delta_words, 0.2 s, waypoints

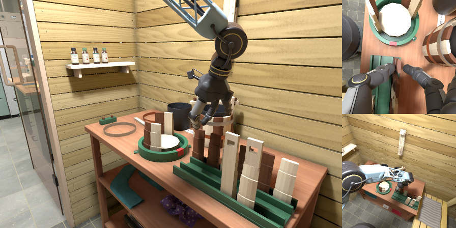R 104 241 655, -19 94 30, 70 -8 70, 18, tips 0 -22 175, 30 125 157, 0 19 178, -30 124 157. Camera 1191, 0 31 95, 100 0 0

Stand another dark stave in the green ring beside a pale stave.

R down 31 away 3 close 1t500500500i500500500m500499500r500500500
